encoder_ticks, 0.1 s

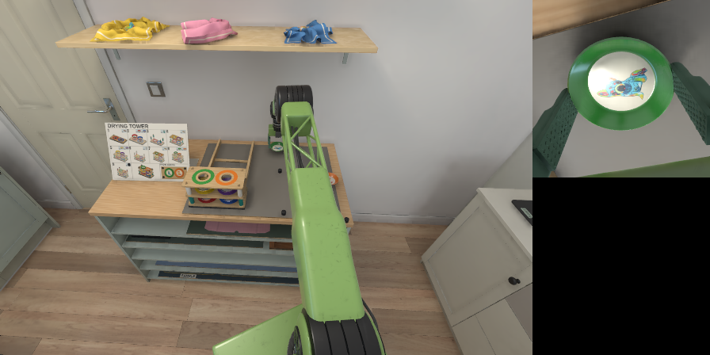R joints 20 74 52 0 54 6, 1071 -365 43, 0 0 -100, -44 -90 0, 89. Torso joints 816. Base. Camera 16 162 921, 66 -28 -69, -39 -92 0
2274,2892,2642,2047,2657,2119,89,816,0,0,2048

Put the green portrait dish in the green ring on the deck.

2266,2859,2686,2047,2646,2167,83,816,0,0,2048
